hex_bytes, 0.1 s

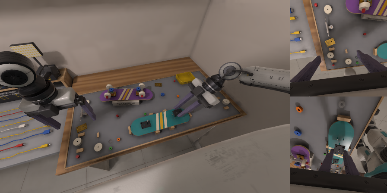R 167 455 264, -55 82 -16, 29 0 -96, 33. L -284 401 186, 0 100 0, 96 0 28, 128. Base. Camera 1349, 0 79 62, 100 0 0

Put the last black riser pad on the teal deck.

8357F6846800800800D22800800800800800800000800800800
